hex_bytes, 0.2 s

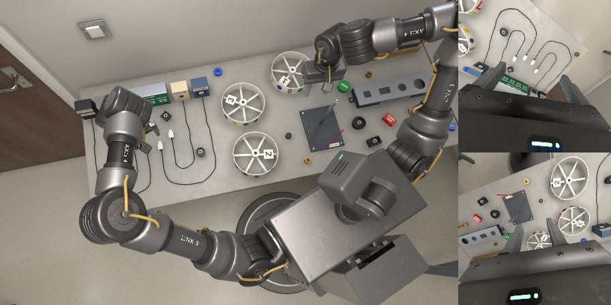R 264 918 467, 2 99 -15, -99 0 -14, 47. L -272 925 305, 0 100 0, -86 0 -51, 110. Base. Camera 1269, 0 96 28, 100 0 0

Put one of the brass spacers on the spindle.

6DE65691E7908B39D8A04800800800800800800000800800800
